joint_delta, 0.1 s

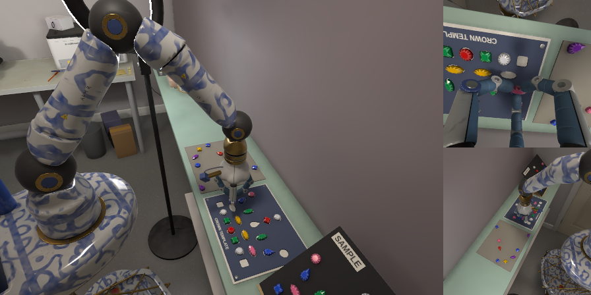R joints 11 32 -21 111 17 40 -85, 440 -202 873, 0 0 -100, 73 68 0, 15, tips 0 -16 132, 13 7 132, -15 7 133. Torso joints 523. Base. Camera 43 -568 1467, 55 58 -60, 73 -68 1

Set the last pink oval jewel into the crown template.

R522494498514501492477485t500503498i495500497m506497496 B500500500
